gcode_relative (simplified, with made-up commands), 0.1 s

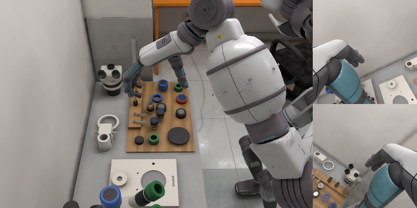R 553 -236 1394, 0 0 -100, 100 0 0, 119, tips 21 -14 152, 30 130 154, 6 130 155. L 675 267 1347, 0 0 -100, -100 0 0, 119, tips 22 14 152, 30 -130 154, 6 -130 154. Base. Camera 746 888 1893, -8 -71 -70, -99 11 0

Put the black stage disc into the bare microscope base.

M100 (base) 6.3 14.1 -0.9
